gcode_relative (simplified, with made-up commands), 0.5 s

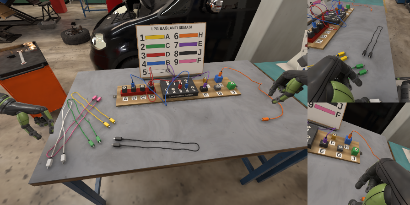R 494 -394 1038, 3 17 -98, 98 -17 0, 12, tips 15 28 124, 15 66 125, 6 44 74, -10 40 66, -21 39 60. L 352 417 940, -50 -39 -77, -62 78 1, 12, tips 15 -28 125, 15 -66 126, 6 -44 74, -10 -40 66, -21 -39 59. Base. Head 4 45. Camera 102 6 1376, 70 5 -71, 7 -100 0

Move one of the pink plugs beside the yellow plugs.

T1 G91 G1 X0.0 Y0.0 Z0.0 A0.0 B0.0 C0.0 S11.5
T2 G91 G1 X44.3 Y-8.2 Z-4.6 A-0.1 B-0.3 C21.2 S12.3
